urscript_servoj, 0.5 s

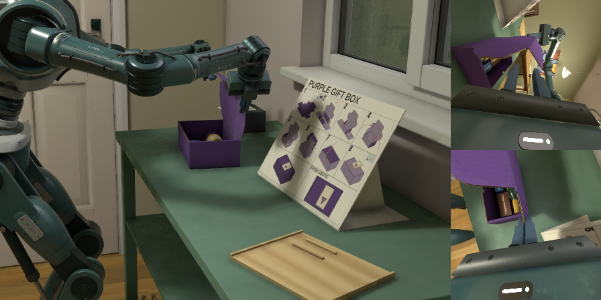R joints 74 33 -65 62 101 -83 -66, 593 -159 182, 1 56 -83, 100 0 1, 2. L joints 51 36 -35 62 128 -84 -6, 559 175 224, 1 -98 -19, -25 -18 95, 28. Torso joints 368. Base. Camera 205 -1876 581, 19 94 -28, 98 -19 2
servoj([1.2983, 0.5740, -1.1264, 1.0740, 1.7690, -1.4510, -1.1436]) # right
rq_move(251) # right
servoj([0.8899, 0.6356, -0.6093, 1.0842, 2.2262, -1.4630, -0.0964]) # left
rq_move(190) # left
set_torso([0.368])
set_base([0.000, 0.000, 0.0000])

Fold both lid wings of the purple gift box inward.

servoj([1.2986, 0.5738, -1.1261, 1.0731, 1.7703, -1.4526, -1.1442]) # right
rq_move(255) # right
servoj([1.0453, 0.6198, -0.6581, 0.9461, 2.0784, -1.6669, -0.4104]) # left
rq_move(181) # left
